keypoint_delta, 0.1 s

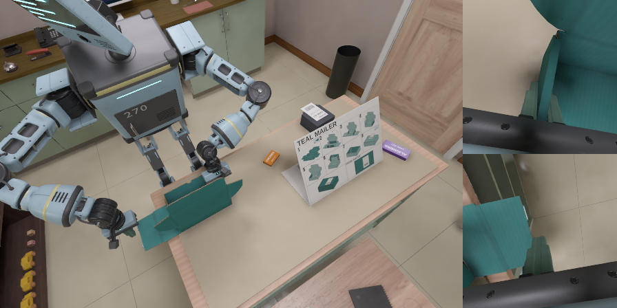R -477 864 292, 1 100 -1, -88 0 -48, 0. L -118 885 469, 24 87 -42, -87 0 -49, 9. Base. Camera 917, -8 79 60, 100 10 0

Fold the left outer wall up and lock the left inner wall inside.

R501500498504501502496501498 L501521499509498503493498495 B500500500
